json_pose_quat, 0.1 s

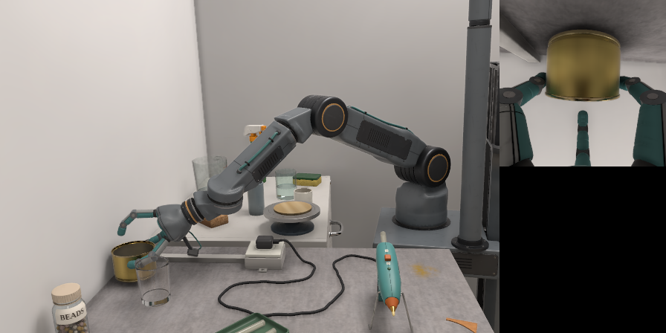R 700 542 838, 84 34 -42, -13 88 45, 91, tips 0 -63 147, 49 35 146, -32 19 145. Camera 67 1460 1269, 33 -92 -24, -94 -32 -6
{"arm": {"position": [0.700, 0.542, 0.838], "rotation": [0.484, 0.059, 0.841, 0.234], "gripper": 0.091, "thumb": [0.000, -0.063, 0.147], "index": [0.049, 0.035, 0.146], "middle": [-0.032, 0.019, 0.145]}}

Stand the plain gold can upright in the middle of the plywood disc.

{"arm": {"position": [0.698, 0.541, 0.857], "gripper": 0.075, "thumb": [0.000, -0.052, 0.147], "index": [0.039, 0.020, 0.147], "middle": [-0.030, 0.018, 0.145]}}
